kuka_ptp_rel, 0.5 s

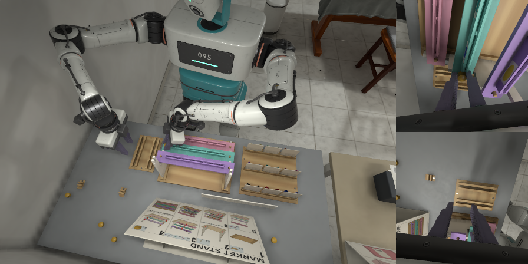R joints 107 41 -103 97 102 -87 -45, 479 -200 1009, 1 0 -100, -99 -16 -1, 40. L joints 109 7 -118 110 81 -43 47, 389 -88 918, 19 -34 -92, 87 49 0, 20. Torso joints 385. Base. Camera 681 184 1730, -43 -18 -88, -34 94 -2

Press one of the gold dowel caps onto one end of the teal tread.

R: PTP_REL {A1 0.08, A2 0.10, A3 0.01, A4 0.29, A5 -0.03, A6 0.01, A7 0.19}
L: PTP_REL {A1 0.86, A2 0.78, A3 1.18, A4 0.54, A5 0.96, A6 -0.45, A7 -0.58}
L: GRIP(0.5)
